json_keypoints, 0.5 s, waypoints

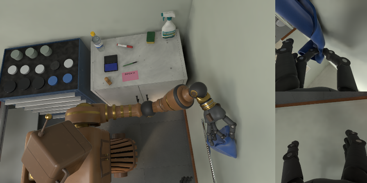R 608 -236 25, 47 0 -88, 0 100 0, 126, tips 0 -75 145, 23 74 147, 0 74 147, -23 74 147. L 760 47 445, 44 -86 -25, 67 13 73, 3, tips 0 12 144, 23 -81 144, 0 -8 147, -23 -78 145. Camera 467 14 1275, -9 32 -94, 99 -8 -12
{"right": {"points": [551.8, -236.6, 130.6, 608.0, -309.5, 24.5, 608.0, -163.4, 24.7], "thumb": [0.0, -75.3, 145.1], "index": [23.0, 73.6, 146.7], "middle": [0.0, 73.6, 146.7], "ring": [-23.0, 73.6, 146.7]}, "left": {"points": [707.2, 150.4, 474.7, 767.6, 48.4, 453.3, 752.5, 45.4, 436.7], "thumb": [0.0, 12.4, 143.7], "index": [23.0, -80.7, 144.3], "middle": [0.0, -7.9, 146.8], "ring": [-23.0, -77.5, 145.0]}}

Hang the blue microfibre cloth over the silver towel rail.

{"right": {"points": [551.7, -236.5, 130.9, 608.0, -309.4, 24.9, 607.9, -163.3, 25.0]}, "left": {"points": [706.6, 151.0, 414.9, 765.6, 48.7, 391.4, 751.6, 45.8, 377.5], "thumb": [0.0, -16.2, 127.0], "index": [23.0, -80.4, 144.4], "middle": [0.0, 35.3, 113.0], "ring": [-23.0, -77.6, 145.0]}}
